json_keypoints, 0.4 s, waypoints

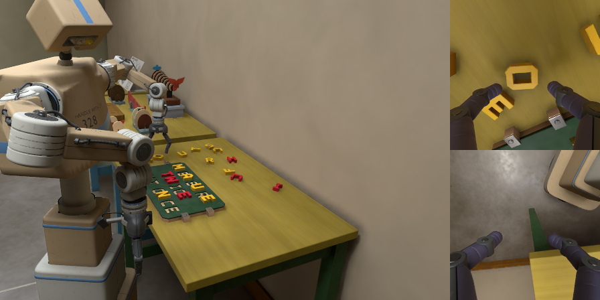R 320 -385 103, 0 0 -100, -33 94 0, 59, tips 0 -38 146, 0 37 146. L 187 557 30, 1 0 -100, 100 2 1, 59, tips 0 38 146, 0 -38 147. Base. Camera 534 -1136 701, -1 93 -36, 100 3 5
{"right": {"points": [320.0, -385.2, 222.6, 333.0, -422.4, 102.6, 307.1, -348.1, 102.6], "thumb": [0.0, -37.9, 145.8], "index": [0.0, 37.4, 146.4]}, "left": {"points": [186.4, 557.3, 150.4, 226.7, 557.8, 30.6, 147.7, 556.5, 30.1], "thumb": [0.0, 37.8, 145.9], "index": [0.0, -37.8, 146.5]}, "base": [0.0, 0.0, 0.000]}

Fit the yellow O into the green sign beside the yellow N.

{"right": {"points": [320.3, -385.1, 222.5, 333.4, -422.6, 102.5, 307.3, -347.8, 102.5], "thumb": [0.0, -38.1, 145.8], "index": [0.0, 38.3, 146.5]}, "left": {"points": [183.3, 561.1, 124.3, 223.3, 562.4, 4.4, 143.8, 558.8, 4.2], "thumb": [0.0, 38.0, 146.0], "index": [0.0, -37.7, 146.6]}, "base": [-0.1, 0.0, 0.000]}
